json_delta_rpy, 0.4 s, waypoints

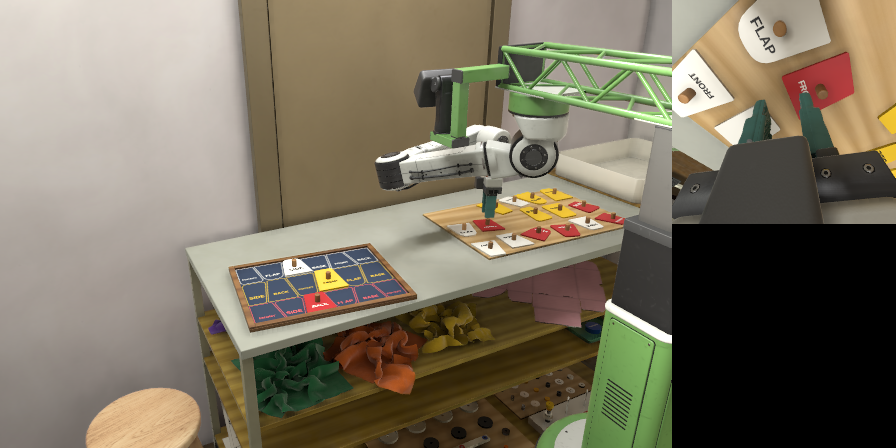R 582 -85 77, 0 1 -100, 89 -45 0, 33. Base. Camera -736 1030 762, 84 -38 -39, -42 -91 -3

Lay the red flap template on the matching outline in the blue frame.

{"arm": {"position": {"x": -80.7, "y": -118.2, "z": -13.5}, "rotation": {"roll": -0.2, "pitch": 0.1, "yaw": -27.8}}, "base": {"forward": 0.2, "left": -0.1, "turn_left": 0.0}}
